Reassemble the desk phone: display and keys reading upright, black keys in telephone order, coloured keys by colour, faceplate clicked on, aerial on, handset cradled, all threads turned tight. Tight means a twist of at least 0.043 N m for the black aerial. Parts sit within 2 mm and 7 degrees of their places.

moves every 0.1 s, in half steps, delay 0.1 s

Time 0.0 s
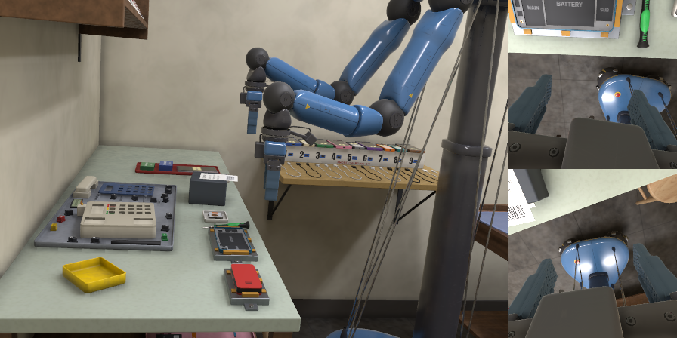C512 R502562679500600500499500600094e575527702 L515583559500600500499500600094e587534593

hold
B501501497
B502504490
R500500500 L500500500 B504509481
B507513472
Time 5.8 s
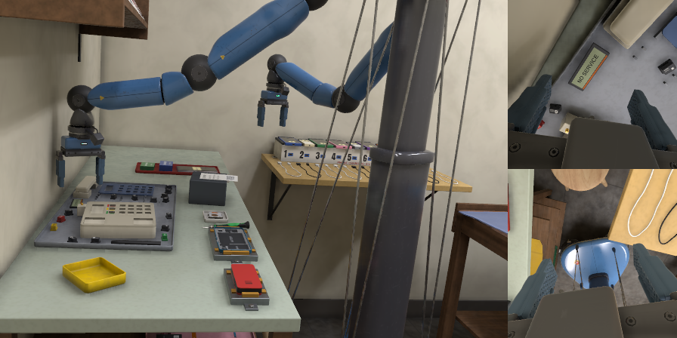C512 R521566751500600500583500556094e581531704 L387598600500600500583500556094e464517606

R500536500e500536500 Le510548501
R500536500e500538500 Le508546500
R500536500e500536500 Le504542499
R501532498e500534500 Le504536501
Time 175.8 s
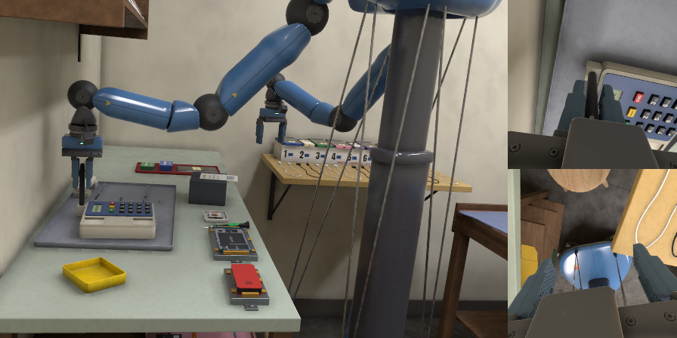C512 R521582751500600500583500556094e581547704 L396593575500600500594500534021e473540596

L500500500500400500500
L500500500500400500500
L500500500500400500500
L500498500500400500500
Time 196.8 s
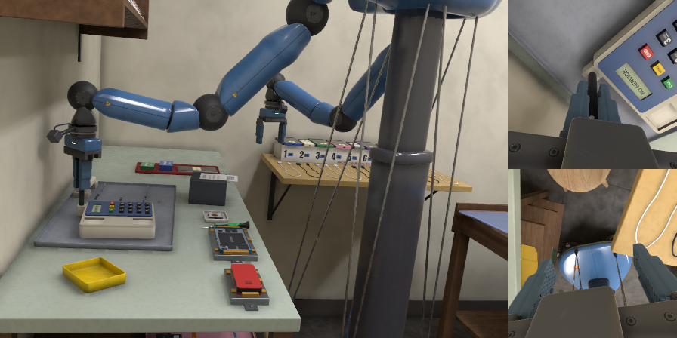C512 R521582751500600500583500556094e581547704 L396593575500600500576500435013e473540596

L501500498500500500537
hold
hold
hold
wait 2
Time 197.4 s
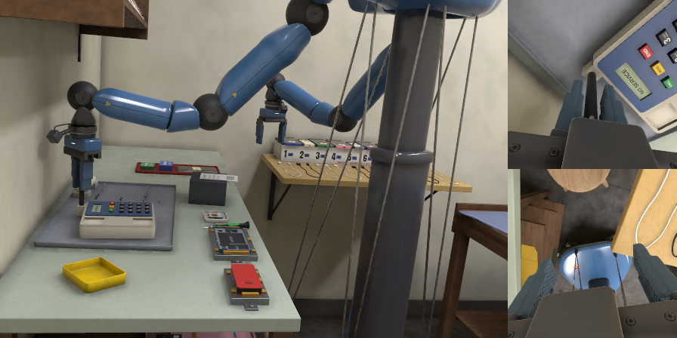C512 R521582751500600500583500556094e581547704 L396594575500600500576500435031e473540595

hold
hold
hold
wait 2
R500506500e500506500 L500498500e500506500
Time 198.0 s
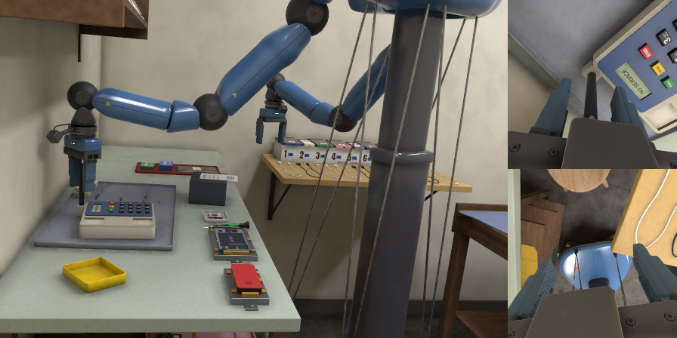C512 R521582751500600500583500556094e581547704 L396594575500600500576500435050e473540595

R500516500e500516500 Le500516500
R500522500e500524500 Le498522499
R500522500e500524500 Le498522499
R500518500e500520500 L500500500e498518499
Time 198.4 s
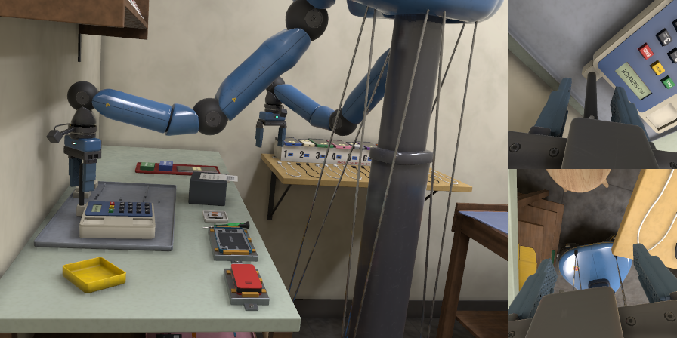C512 R521586751500600500583500556094e581550704 L396594575500600500576500435050e473543595

R500510500
hold
hold
L502500501
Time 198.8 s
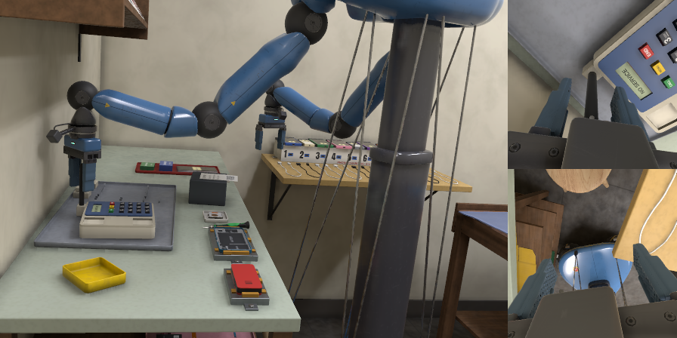C512 R521588751500600500583500556094e581553704 L396593575500600500576500435050e473545595

hold
hold
L508500509
L517500520
L529498537
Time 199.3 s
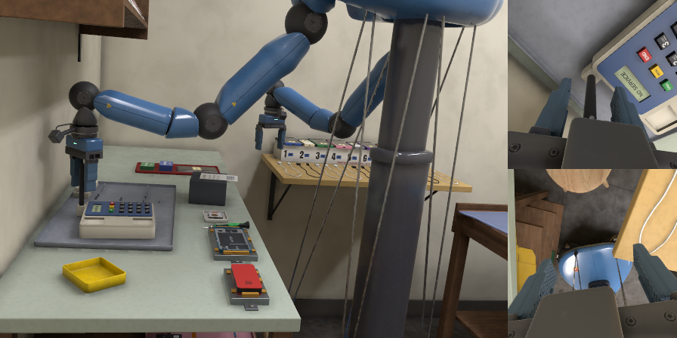C512 R521588751500600500583500556094e581553704 L397594576500600500576500435050e474546596

L540498555500496500500
L516502575500482500500
L477506593500464500500
R500500500 L453508605500452500500
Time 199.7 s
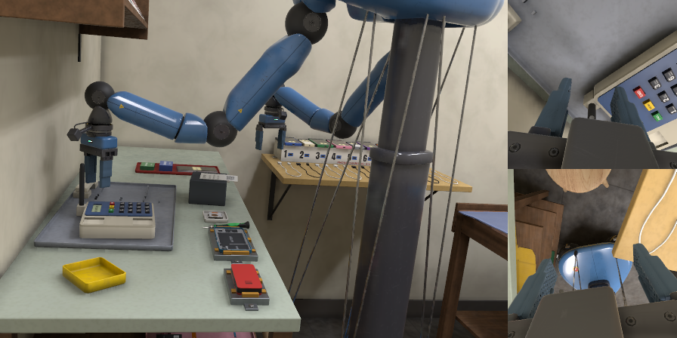C512 R521588751500600500583500556094e581553703 L402594591500600500582500443050e480552602

L445510609500448500500
L445510611500446500500
L447508610500446500500
L453510603502452501500
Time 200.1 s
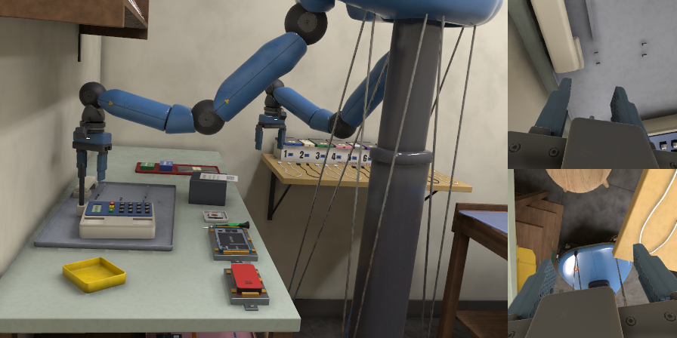C512 R521588751500600500583500556094e581553703 L390596615500600499598500480050e471545612

L459514592502456501500
L469518564499468502500
L482520532499484502500
L493516510502494501500
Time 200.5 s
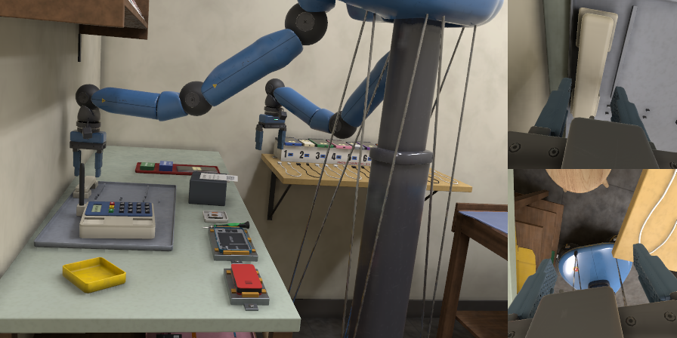C512 R521588751500600500583500556094e581553703 L382600633500600499600500509050e461534621

hold
L501500498
hold
hold
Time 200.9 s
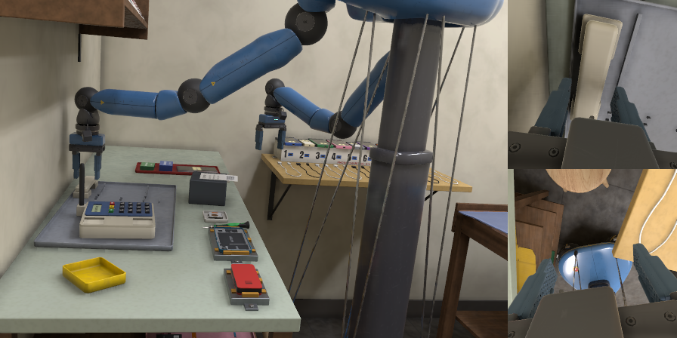C512 R521588751500600500583500556094e581553703 L381601633500600500599500510050e460532622

hold
hold
L500502500
hold
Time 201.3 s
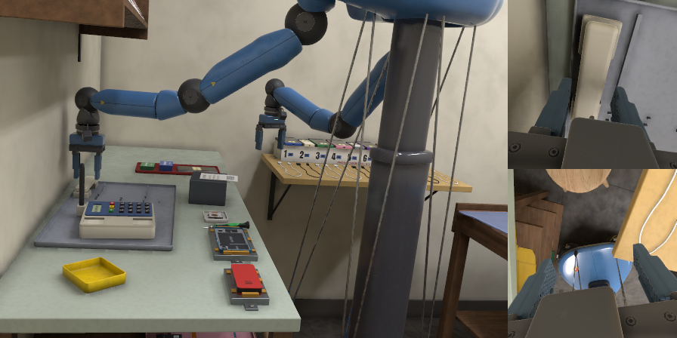C512 R521588751500600500583500556094e581553703 L381602634500600500600500510050e460532622

hold
L498502499500498500500
L496508499
L498518499
